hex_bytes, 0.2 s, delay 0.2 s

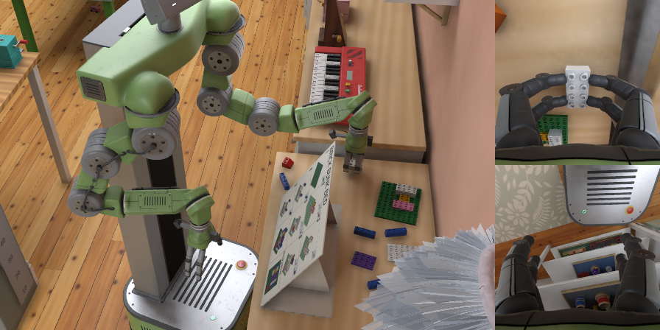R -162 1461 1155, 0 100 0, 40 0 92, 126, tips 18 -74 147, 18 74 147, -18 74 147, -18 -74 147. L 326 1359 1451, 0 100 0, 28 0 96, 26, tips 18 21 130, 18 -21 129, -18 -21 128, -18 21 129. Base. Camera 2109, -1 68 73, 100 2 0

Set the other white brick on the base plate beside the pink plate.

7FB7FE8028008008000008008008008008008008008008008008008005F66637B57FD80281FE7B800800800800800800800800800800800800800800800
